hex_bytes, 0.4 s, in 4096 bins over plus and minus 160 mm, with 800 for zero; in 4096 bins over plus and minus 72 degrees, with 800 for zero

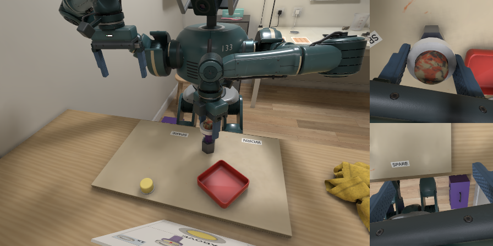R -188 216 529, 0 100 0, -99 0 16, 110. L 57 399 475, 0 100 0, 50 0 -86, 58. Base. Camera 509, -3 61 79, 100 5 0

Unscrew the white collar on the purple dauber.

8008008008008008000008027FD7FE8037FE4D78F4800800800
